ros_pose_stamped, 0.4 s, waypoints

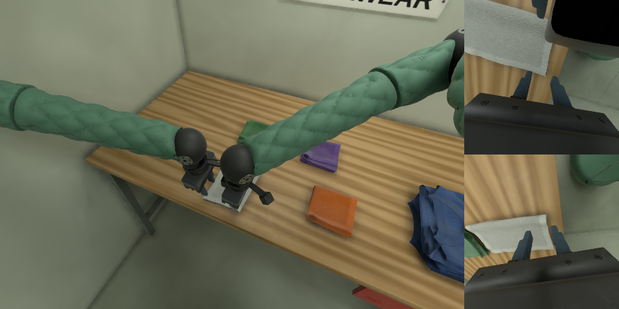R 494 -17 897, 17 -1 -99, -89 42 -16, 39. L 539 77 896, 12 -13 -98, -90 41 -16, 39. Base. Head 0 48. Camera 142 1 1493, 66 0 -75, 0 -100 0
right_pose: {position: {x: 0.4945, y: -0.0174, z: 0.8967}, orientation: {x: -0.536, y: 0.840, z: -0.048, w: 0.069}}
right_gripper: {position: 0.0386}
left_pose: {position: {x: 0.5388, y: 0.0766, z: 0.8964}, orientation: {x: -0.538, y: 0.838, z: -0.088, w: 0.014}}
left_gripper: {position: 0.0386}
base: {forward: 0.0000, left: 0.0000, turn_left: 0.000}
head: {pan: -0.002, tilt: 0.839}

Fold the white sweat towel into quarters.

right_pose: {position: {x: 0.5008, y: -0.0170, z: 0.8179}, orientation: {x: -0.536, y: 0.841, z: -0.044, w: 0.066}}
left_pose: {position: {x: 0.5430, y: 0.0764, z: 0.8168}, orientation: {x: -0.535, y: 0.841, z: -0.082, w: 0.011}}
base: {forward: 0.0001, left: 0.0000, turn_left: 0.000}
